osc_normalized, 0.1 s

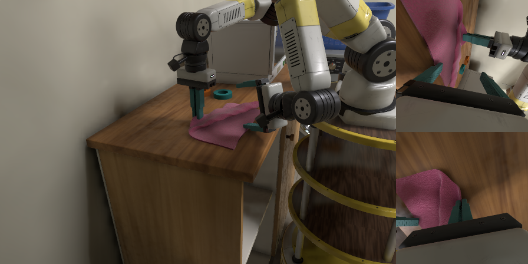R 547 365 939, 1 -1 -100, 99 -16 1, 5. L 399 350 979, 76 -57 -31, 24 -18 95, 108. Camera 163 1135 1306, 40 -80 -45, -90 -42 -5

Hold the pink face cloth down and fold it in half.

[-0.077, 0.045, 0.063, -0.014, -0.029, -0.095, 0.89, 0.000, 0.000, 0.000, 0.000, 0.000, 0.000, -1.00]
